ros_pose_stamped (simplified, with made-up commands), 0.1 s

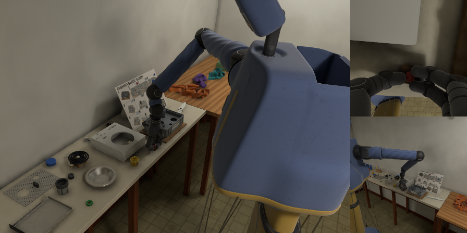R 476 -500 11, 1 0 -100, -40 -92 -1, 7, tips 0 -17 158, 15 14 160, -15 12 160. Base. Camera 266 954 1108, 6 -86 -51, -99 -11 8
pose: {position: {x: 0.4758, y: -0.5001, z: 0.0107}, orientation: {x: -0.979, y: 0.204, z: -0.005, w: 0.002}}
gripper: {position: 0.0070}
thumb: {thumb_x: 0.0000, thumb_y: -0.0167, thumb_z: 0.1583}
index: {index_x: 0.0152, index_y: 0.0136, index_z: 0.1601}
middle: {middle_x: -0.0152, middle_y: 0.0119, middle_z: 0.1600}
base: {forward: 0.0000, left: 0.0000, turn_left: 0.000}

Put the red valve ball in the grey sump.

pose: {position: {x: 0.4758, y: -0.5002, z: 0.0240}, orientation: {x: -0.979, y: 0.204, z: -0.004, w: 0.002}}
gripper: {position: 0.0034}
thumb: {thumb_x: 0.0000, thumb_y: -0.0150, thumb_z: 0.1577}
index: {index_x: 0.0152, index_y: 0.0110, index_z: 0.1587}
middle: {middle_x: -0.0152, middle_y: 0.0109, middle_z: 0.1590}
base: {forward: 0.0001, left: 0.0001, turn_left: 0.000}
